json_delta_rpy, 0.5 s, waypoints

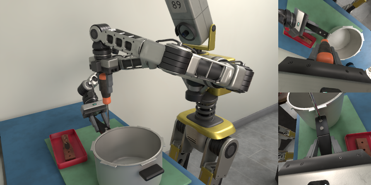R 461 -124 122, -3 74 -67, 100 4 -1, 40. L 457 -51 323, 0 0 -100, -31 95 0, 35. Base. Camera 766 728 611, -47 -81 -35, -86 52 -3

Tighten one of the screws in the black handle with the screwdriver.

{"right": {"position": {"x": 0.0, "y": 0.2, "z": 0.1}, "rotation": {"roll": 0.0, "pitch": 0.0, "yaw": -0.1}, "grip": 0.27}, "left": {"position": {"x": -0.7, "y": -0.9, "z": 1.1}, "rotation": {"roll": -0.4, "pitch": 0.1, "yaw": 66.9}, "grip": 0.23}}
